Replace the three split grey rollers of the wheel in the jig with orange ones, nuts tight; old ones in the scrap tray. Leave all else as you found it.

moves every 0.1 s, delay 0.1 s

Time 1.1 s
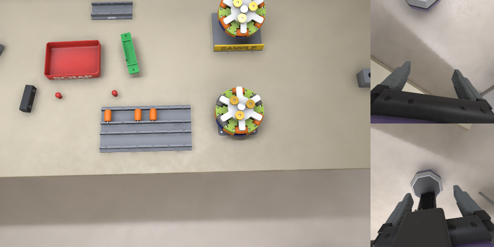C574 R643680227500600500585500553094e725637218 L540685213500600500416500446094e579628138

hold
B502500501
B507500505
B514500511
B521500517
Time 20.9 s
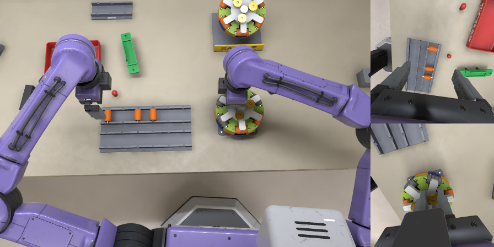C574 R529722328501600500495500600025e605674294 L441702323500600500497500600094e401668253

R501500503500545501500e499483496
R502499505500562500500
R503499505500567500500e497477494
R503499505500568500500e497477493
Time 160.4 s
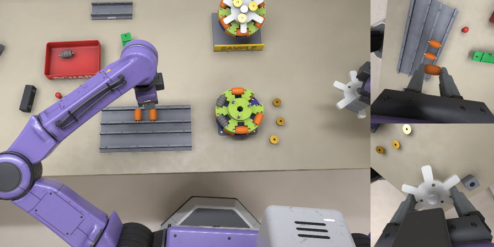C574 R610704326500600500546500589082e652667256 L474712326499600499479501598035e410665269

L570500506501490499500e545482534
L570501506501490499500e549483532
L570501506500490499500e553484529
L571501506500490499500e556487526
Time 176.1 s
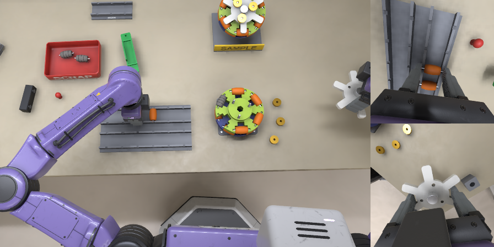C574 R610704326500600500546500589082e652668256 L460737324500600500496500600035e402681263

L500499500501501500500
L500498500
L500495500
L500487500
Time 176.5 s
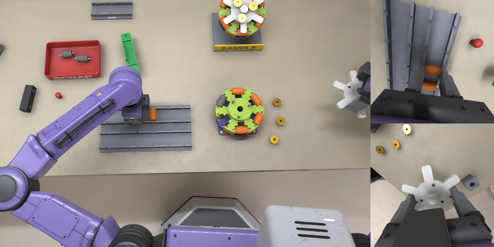C574 R610704326500600500546500589082e652668256 L460737324500600500497500600035e402681263

L500476500
L500460500
L504448499499499500500
L518446497499496500500e510478511
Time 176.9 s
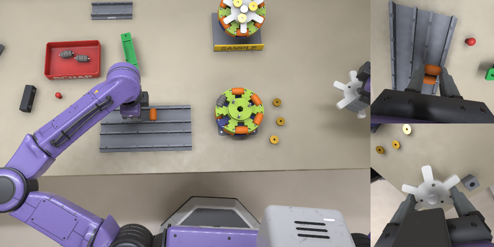C574 R610704326500600500546500589082e652668256 L460730324500600501497499600035e402679263

L535453495499491500500e517475520
L553470494500487500500e524474527
L564485493500484500500e530475532
L569496492500483500500
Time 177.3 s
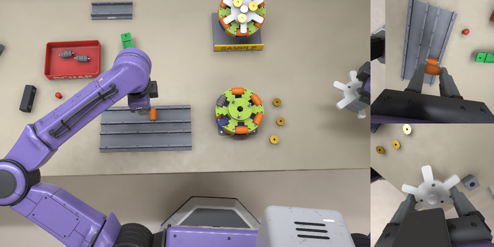C574 R610704326500600500546500589082e652667256 L470713322500600500488500599035e408671268

L571500491500483499500
L571501491500483499500e544476531
L571500491500483499500e548478529
L570500492500483499500e551481527
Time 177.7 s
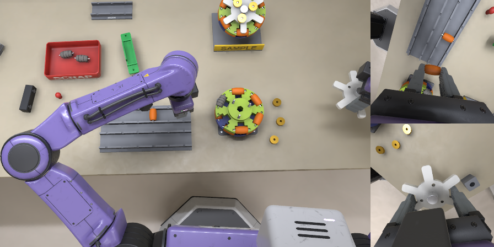C574 R610704326500600500546500589082e652667256 L495712319499600500468500595035e421661280

L567502492500483499500e552483523
L554511493501487499500
L539521495501491499500
L520527498501495498500
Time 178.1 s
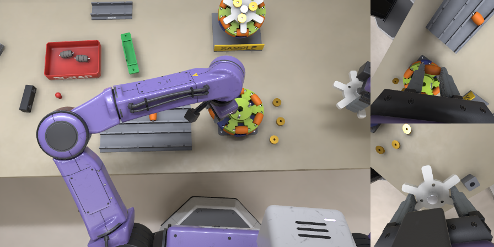C574 R610704326500600500546500589082e652667256 L518713316499600500450500586035e440655288

L508526500
L501518500500499499500
L500509500
hold
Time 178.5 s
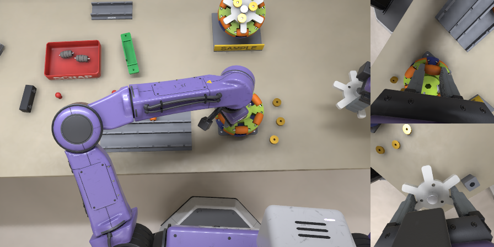C574 R610704327500600500546500589082e652667256 L523722316500600500446500584035e444657291

hold
hold
hold
hold
L500501500498500499500
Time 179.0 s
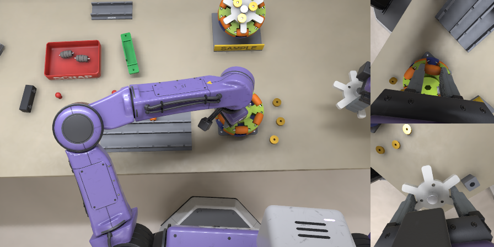C574 R610704326500600500546500589082e652667256 L523722316500600500446500584035e444657291

L500502499495500496500e494511503
L499504499493500495500
L499504500493500495500
L499504500495500497500
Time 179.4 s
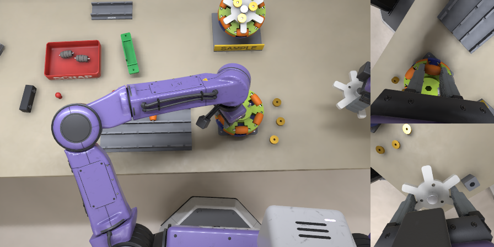C574 R610704326500600500546500589082e652667256 L523723316504600494446507584035e442660292

L500502500
L500502500
L499501501
L499501501501500501500
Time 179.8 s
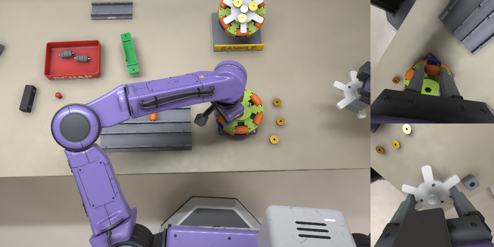C574 R610704326500600500546500589082e652667256 L523724316506599491446511583035e441662293

L499501501502500501500
L500503500504500502500
L500504499505500503500
L500505499505500504500
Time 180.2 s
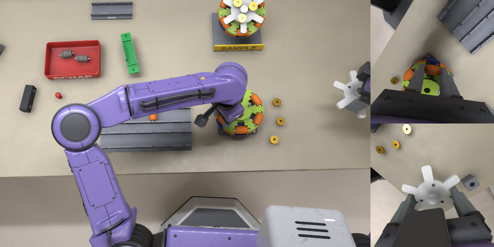C574 R610704326500600500546500589082e652667256 L523725316504600495446506584035e442661292

L500504499505500503500
L500504499504500502500
L500504499
L500502500501500501500
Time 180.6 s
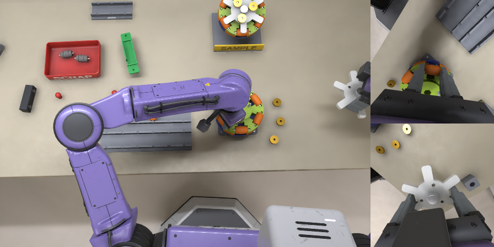C574 R610704326500600500546500589082e652667256 L523726316501600500446501584035e443660292

hold
hold
L500500500
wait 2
L500500500500500500514
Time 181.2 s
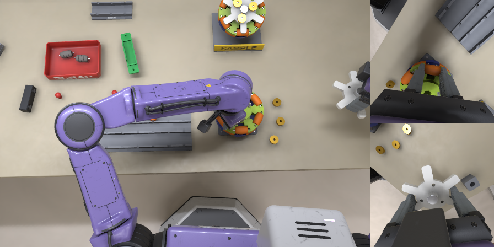C574 R610704326500600500546500589082e652667256 L523727316500600500446500584035e444660293

L500500500500500500512
hold
L500492500
L500482500
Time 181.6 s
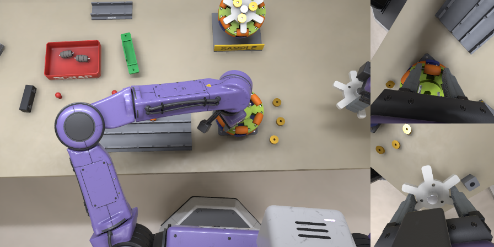C574 R610704326500600500546500589082e652667256 L523727316500600500446500584047e444660293

L500469501e499489494
L499461504500502500500
L499465508500512500500
L499477512500527500500
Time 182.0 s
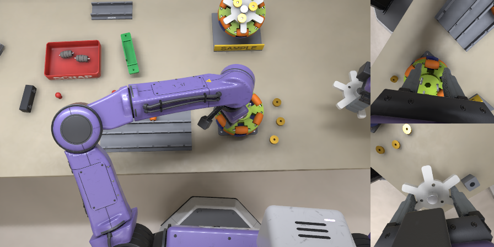C574 R610704326500600500546500589082e652668256 L523716317500600500447500585047e444655290

L500490516500538500500e502515509
L499497519500544500500e503522512
L499500521500545500500e504524512
L498501522500545500500e505522511
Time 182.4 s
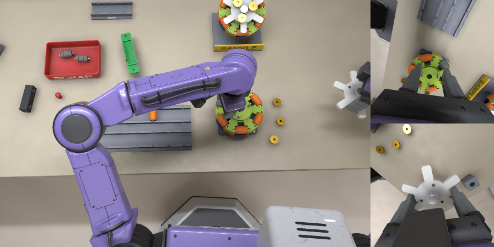C574 R610704326500600500546500589082e652668256 L523712323500600500490500599047e445661294

L499504520500542500500e505522510
L499508517500538500500e504522509
L499516512501527500500e502521507
L499523508501514500500e499519505
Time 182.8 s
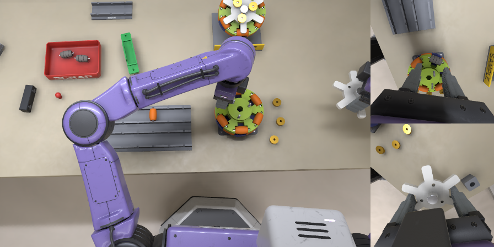C574 R610704326500600500546500589082e652667256 L523713329500600499534501594047e446667296

L500526504e498518504
L500526501
L500522500
L500519499
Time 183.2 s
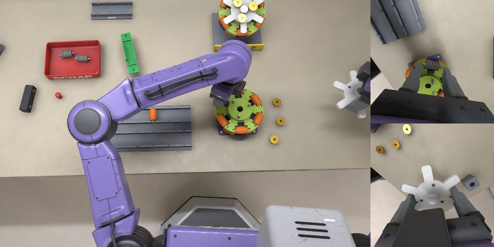C574 R610704326500600500546500589082e652667256 L523721331500600500546500589047e446674298

L500512500
L500507500
hold
hold
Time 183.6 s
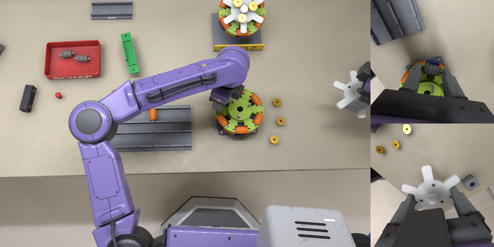C574 R610704326500600500546500589082e652667256 L523727331500600500546500589047e445676298

hold
hold
L500499499500500500480
hold
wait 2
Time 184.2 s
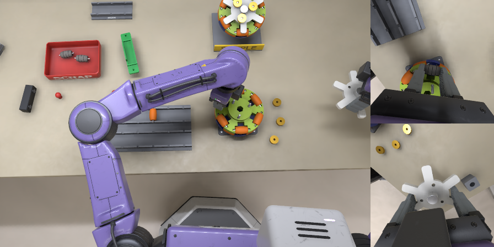C574 R610704326500600500546500589082e652667256 L523727331500600500546500589035e445676298

L500498500
L500495500
L500490500
L499483500
L497472500e500487497
